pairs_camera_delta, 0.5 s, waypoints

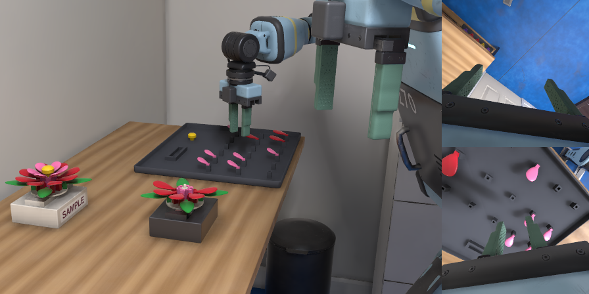R 48 -45 1382, 0 95 32, 61 25 -75, 36. L 136 -38 577, -3 95 30, 27 30 -91, 110. Base. Camera 470, 2 -95 -31

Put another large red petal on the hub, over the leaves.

R: position x=+19 y=-16 z=+125 rotation rx=-0.8 ry=+41.6 rz=+12.6 | L: position x=+0 y=+0 z=+0
